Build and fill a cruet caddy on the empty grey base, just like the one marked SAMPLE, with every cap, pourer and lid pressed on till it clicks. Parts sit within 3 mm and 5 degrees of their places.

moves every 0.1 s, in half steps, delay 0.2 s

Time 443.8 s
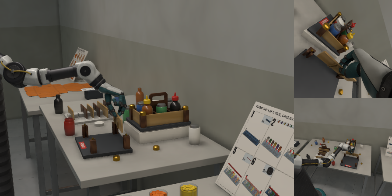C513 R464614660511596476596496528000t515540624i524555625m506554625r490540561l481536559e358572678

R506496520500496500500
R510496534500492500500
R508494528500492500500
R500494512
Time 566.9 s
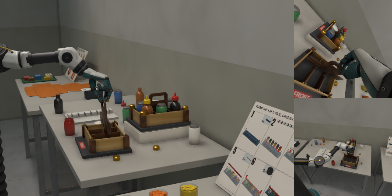C513 R451597657515596478595491529001t515539624i524554625m506555625r490540561l480536558e343554679

hold
hold
hold
R495494503
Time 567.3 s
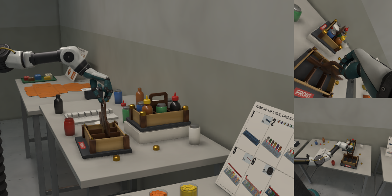C513 R451598657514597478595493529001t515539624i524554625m506555625r490540561l480536558e343554679

R493494504
hold
hold
hold
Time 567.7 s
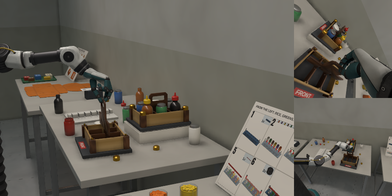C513 R450597658514597478595493529001t515539624i524554625m506555625r490540561l480536558e343554679

R495506503
R496520505
R496530505
R495532503
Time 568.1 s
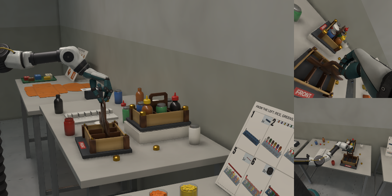C513 R450599658514597478595493529001t515539624i524554625m506555625r490540561l480536558e343555680

R495528503
R495520503
R495510503
R494498502
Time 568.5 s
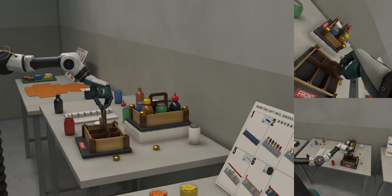C513 R451606658514597478595493529001t515539624i524554625m506555625r490540561l480536558e344557683

hold
hold
hold
R495516503
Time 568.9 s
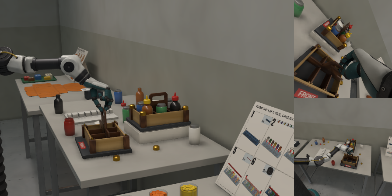C513 R451607658514597478595493529001t515539624i524554625m506555625r490540561l480536558e344557683

R495532503
R494526506
hold
hold
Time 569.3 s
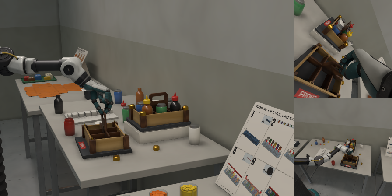C513 R450612658514597478595493529001t515539624i524554625m506555625r490540561l480536558e345559686

hold
hold
Rt502514495i498493497m500493497l500499501
Rt501505499i499497499m500498499
Rt500499500i500501500m500501500l500501500
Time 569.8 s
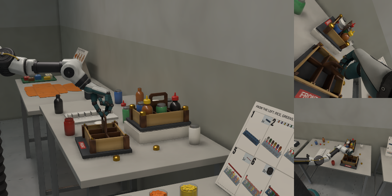C513 R451612658514597478595493529002t515538624i523555625m506555625r490540561l480535559e345559685

Rt500497500i500503500m500503500l500501499
R494496502t500495500i500505500m500505500
Rt500483500i501515500m500517500r500500502l500501501
Rt500473500i500527500m500526500l500501501
Rt500478500i500523500m500522500r500499503
Rr500500502l500501500
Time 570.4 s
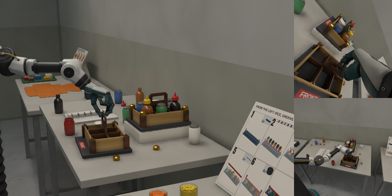C513 R451613658514597478595493529024t514527624i524565625m506567625r490540562l479537558e345559686

Rr500500502l500501500
Rr500500502
Rr500500502l500501501
hold
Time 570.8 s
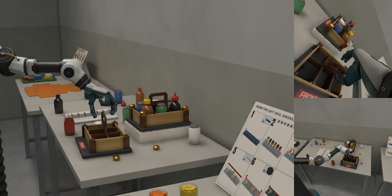C513 R451613658514597478595493529060t514509624i524584625m506584625r490540565l479538559e345559686

hold
R495492503
R495474503
R494456509
R488458536504500502500
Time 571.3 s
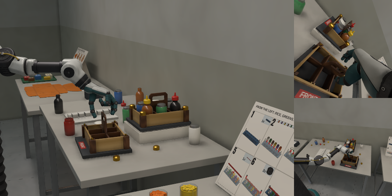C513 R451611658514597478595493529060t514509624i524584625m506584625r490540566l479539560e345558685

R478478571511500507500
R475502599516498506500
R475524613517498508500
R474536620518498510500
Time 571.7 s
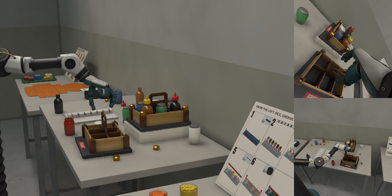C513 R448607671511598484595494529060t514509624i524584625m506584625r490540566l479539560e340559679

R474538620520498509500
R474538620520498509500
R473540619518498510500
R475538618518498510500
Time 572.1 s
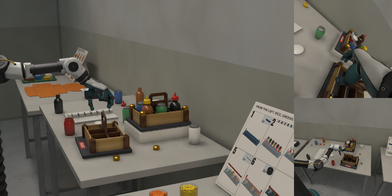C513 R443616697505600498595496530060t514509624i524584625m506584625r490540566l479539560e337568684

R476540619520498509500
R475542618520498509500
R476546612517500508500
R482546580511500507500
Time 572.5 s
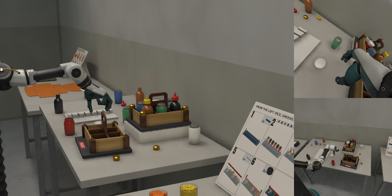C513 R437625723497599512595499531060t514509624i524584625m506584625r490540566l479539560e336579696

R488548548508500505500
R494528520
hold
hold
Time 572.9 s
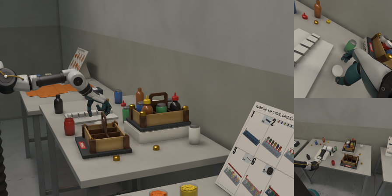C513 R435634735494598518595500530060t514509624i524584625m506584625r490540566l479539560e336584705

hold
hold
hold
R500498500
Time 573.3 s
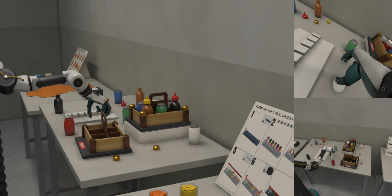C513 R435634735494598518595500530060t514509624i524584625m506584625r490540566l479539560e336584705

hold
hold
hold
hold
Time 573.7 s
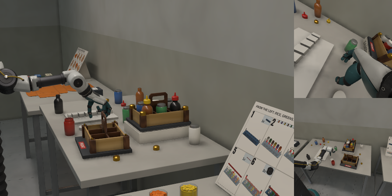C513 R435635735494598518595500530060t514509624i524584625m506584625r490540566l479539560e336584705

R479492482500502500500
R458488463500506500500
R438486443500510500500
R428486435502510499500
R438498447502508499500
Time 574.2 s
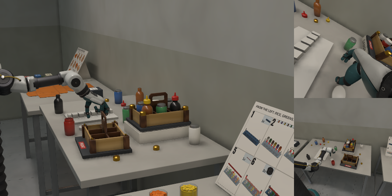C513 R430634730495598518596500527060t514509624i524584625m506584625r490540566l479539560e329583692

R458510467
R480508487
hold
hold
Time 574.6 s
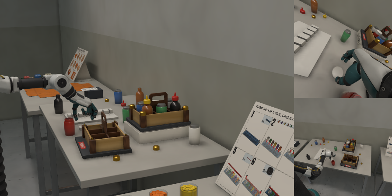C513 R419634719496598519597499523060t514509624i524584625m506584625r490540566l479539560e321577678

hold
R498498501
R498498501500502500500
R498510501
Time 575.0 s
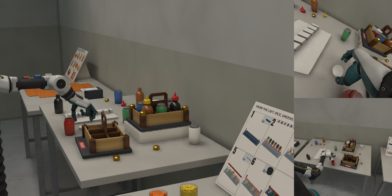C513 R419634719496598519597499523060t514509624i524584625m506584625r490540566l479539560e321577678

R498530501
R498542501
R499542503
R499530503
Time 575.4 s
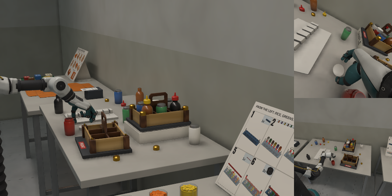C513 R419639719496598519598500522060t514509624i524584625m506584625r490540566l479539560e320581681

hold
R498500501
R497498499498500501500
hold
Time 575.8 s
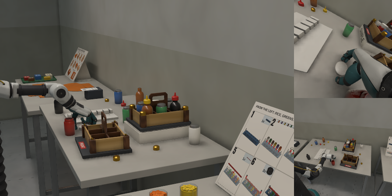C513 R419645719496598519598499522060t514509624i524584625m506584625r490540566l479539560e320583684

Rm500501501
Rt501505500i500495500m500495500
hold
Rt500505500i500495500m500495500
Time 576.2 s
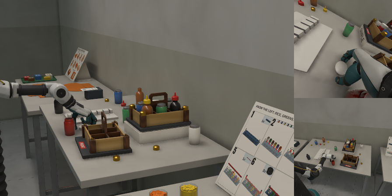C513 R419644719496598518598500522059t515510624i524583625m506584625r490540566l479539560e320583684

Rt500504500i500495500m500495500
Rt500504500i500495500
Rt500504500i500495500m500496500
Rt500499500i501500500m500496500
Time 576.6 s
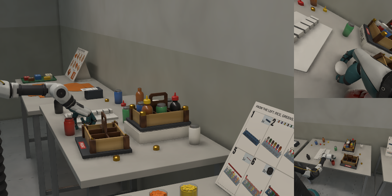C513 R419645719496598518598500522047t515516624i524576625m506578625r490540566l479539560e320583684

Ri500501500m500496500
Rm500496501
Rt500501500i499499500m500501500
Rt501510499i499495499m500498499r500500499l500500499
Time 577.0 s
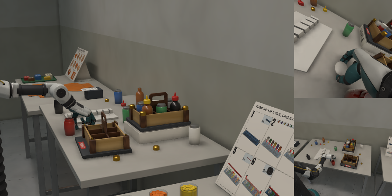C513 R419644719496598518598500522047t515514624i524577625m506574625r490540566l479539560e320583684

Rt501518497i499492498m500494498r500500497l501500497
Rt501521496i499490498m500491498
Rr500500497l501501497
Ri499489499m500490498r500500497l501500497
R499498503r500500497
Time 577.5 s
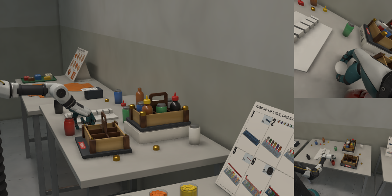C513 R419645719496598518598500522042t515518624i523575625m506574625r490540563l479539557e320583684

Rr500500497l500500498
Rr500500497l500500498
hold
Rr500501498l500501498
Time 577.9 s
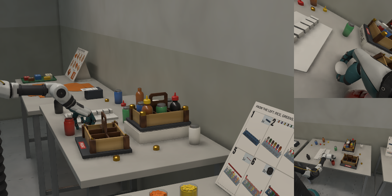C513 R419645719496598518598500522041t515518624i524574625m506574625r491540560l479539554e320583684

Rl501499503
Rt502520496m500492498l501499503
hold
Rl501499502
hold
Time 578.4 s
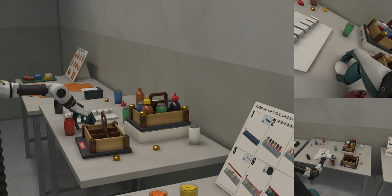C513 R419645719496598518598500522041t515518624i524574626m506574625r491541558l480538555e320583684

Rl501499502
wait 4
R499474503
R496448505500504500500
R486430511500520500500
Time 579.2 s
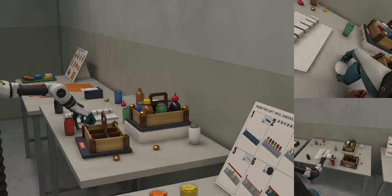C513 R419643719496598518598500522042t515518624i524574626m507574625r491541558l480537557e320583684

R473424517500538500500
R466422521500550500500
R461420517500562500500
R459418510500572500500
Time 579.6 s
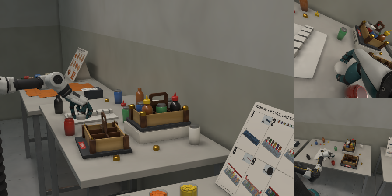C513 R414628722501598519600500498042t515518624i524574626m507574625r491541558l480537557e317578676

R460430482500578500500
R466448453501582502500
R470474419499584503500
R475494397499580503500
